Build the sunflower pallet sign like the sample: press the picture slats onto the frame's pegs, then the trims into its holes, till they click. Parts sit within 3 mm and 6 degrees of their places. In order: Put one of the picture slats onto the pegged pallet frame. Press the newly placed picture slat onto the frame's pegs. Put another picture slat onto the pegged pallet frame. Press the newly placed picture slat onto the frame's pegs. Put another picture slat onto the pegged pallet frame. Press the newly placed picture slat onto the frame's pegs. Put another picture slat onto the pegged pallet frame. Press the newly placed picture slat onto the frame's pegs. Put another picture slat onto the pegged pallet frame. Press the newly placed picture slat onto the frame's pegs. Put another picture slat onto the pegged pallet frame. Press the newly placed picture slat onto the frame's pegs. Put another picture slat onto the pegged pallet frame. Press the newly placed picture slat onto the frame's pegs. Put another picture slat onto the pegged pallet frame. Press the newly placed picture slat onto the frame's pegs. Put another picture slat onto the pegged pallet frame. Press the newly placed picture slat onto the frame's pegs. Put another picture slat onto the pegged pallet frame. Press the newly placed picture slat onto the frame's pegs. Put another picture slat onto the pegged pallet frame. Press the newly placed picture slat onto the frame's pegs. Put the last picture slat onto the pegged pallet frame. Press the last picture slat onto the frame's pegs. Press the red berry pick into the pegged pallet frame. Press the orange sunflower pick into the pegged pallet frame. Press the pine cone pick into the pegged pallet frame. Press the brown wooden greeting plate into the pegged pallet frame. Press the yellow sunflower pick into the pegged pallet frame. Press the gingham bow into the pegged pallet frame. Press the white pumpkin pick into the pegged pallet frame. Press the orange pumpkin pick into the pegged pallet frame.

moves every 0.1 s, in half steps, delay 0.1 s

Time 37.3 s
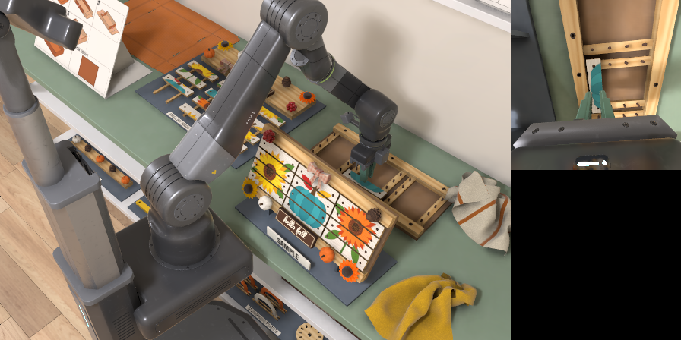C547 R565796514500600500570500571020e511662498

R428478554
R416488565500502500500
R412496567
R410500566
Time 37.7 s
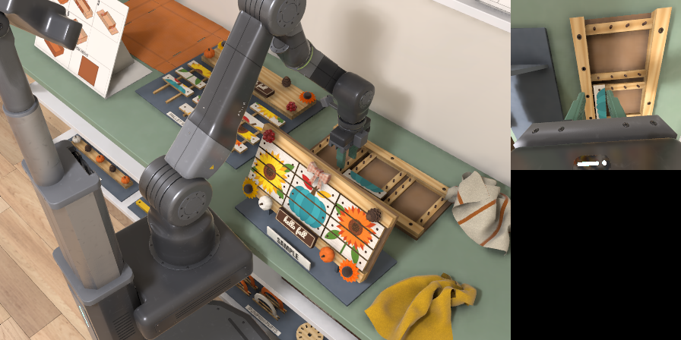C547 R549792526500600499571500571039e499657504

R408500565
R405498560500502500500
R403498556
R399500551
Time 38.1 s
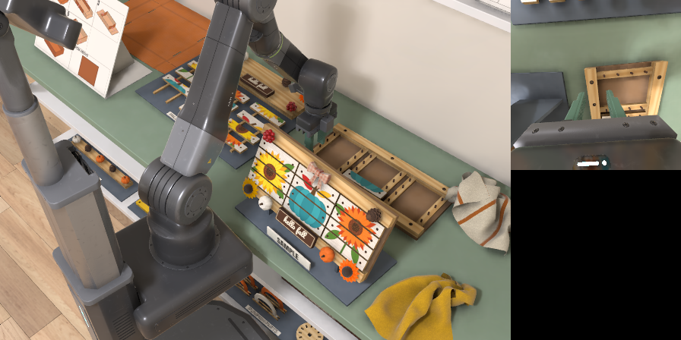C547 R529792540501600499571500570039e486655511

R396500546503502501500
R396498542
R394498536
R394500533
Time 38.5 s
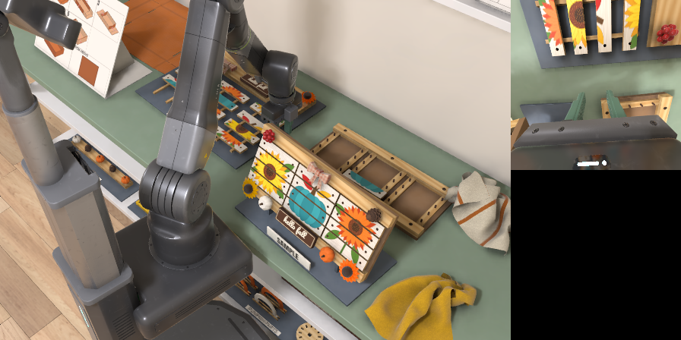C547 R506792550501600500572499569039e472653515

R395502530
R403508527501502502500
R416512523
R436518517
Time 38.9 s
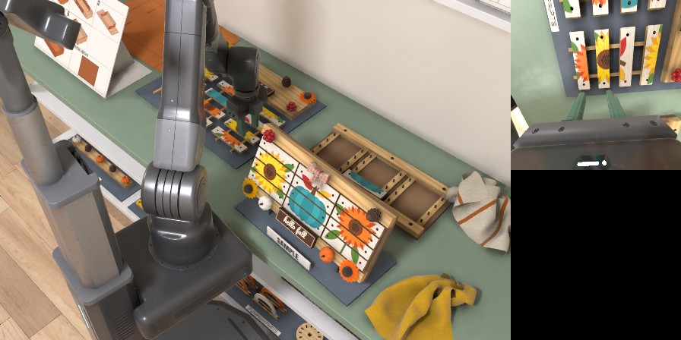C547 R482794557501600500573499569039e460654518

R455522511
R475520505
R489516502
R497510499
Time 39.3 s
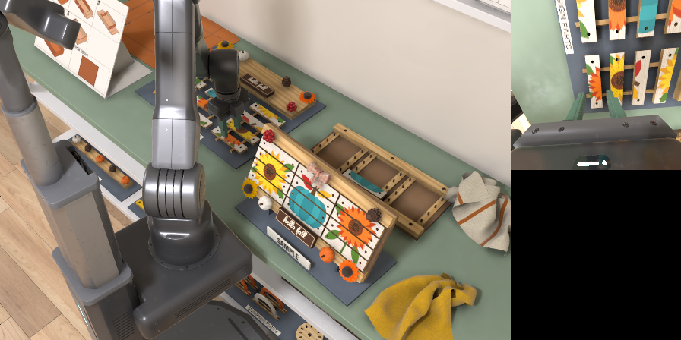C547 R476798559501600500573499569039e456656522

R499506498
hold
hold
hold
